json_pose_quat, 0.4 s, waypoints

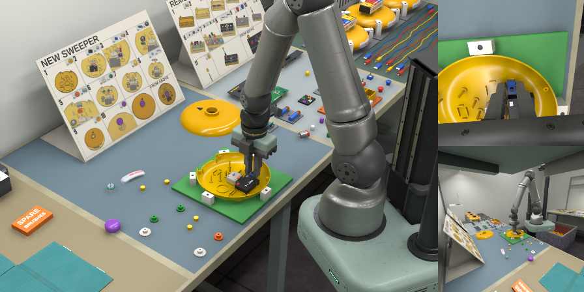R 155 -290 36, 0 0 -100, -52 86 0, 15. Base. Camera 764 989 1112, -30 -76 -58, -93 37 0
{"arm": {"position": [0.155, -0.290, 0.036], "rotation": [0.000, -0.269, 0.963, -0.001], "gripper": 0.015}, "base": [0.000, 0.000, 0.000]}

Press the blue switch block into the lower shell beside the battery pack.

{"arm": {"position": [0.154, -0.291, 0.044], "rotation": [0.000, -0.265, 0.964, -0.002]}}
